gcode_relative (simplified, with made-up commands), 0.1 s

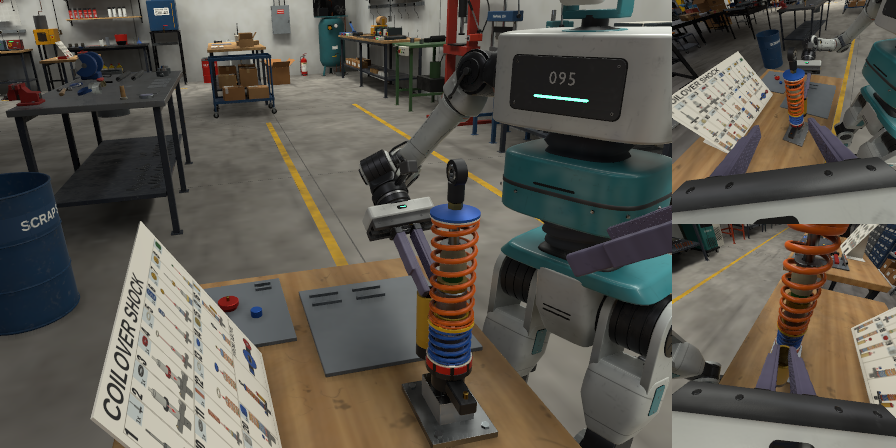R 390 -53 914, 21 77 -61, 96 -27 0, 16. L 450 256 1110, 8 -82 -57, -99 -10 0, 88. Base. Camera 984 512 1357, -54 -76 -37, -81 59 -4

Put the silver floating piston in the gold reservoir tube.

T1 G91 G1 X-0.3 Y-1.9 Z4.4 A0.0 B0.0 C0.0 S26.8
